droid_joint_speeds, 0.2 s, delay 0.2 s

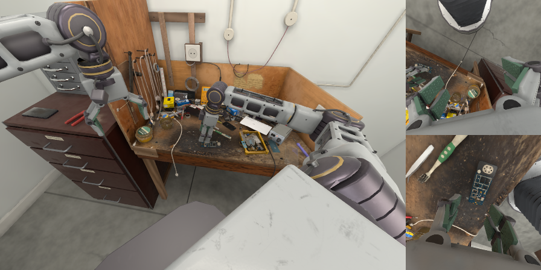R joints 28 71 -31 114 78 -84 -21, 514 -362 832, 13 17 -98, -80 60 -1, 62. L joints 108 16 -88 90 -73 97 -105, 505 -55 1061, 0 0 -100, 0 100 0, 112. Torso joints 254. Camera 92 -50 1343, 58 -41 -70, -58 -81 0

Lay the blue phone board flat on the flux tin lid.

[-0.10, 0.08, -0.03, 0.00, -0.01, 0.12, -0.07, 0.45, 0.00, 0.00, 0.00, 0.00, 0.00, 0.00, 0.00, 0.00, 0.000]
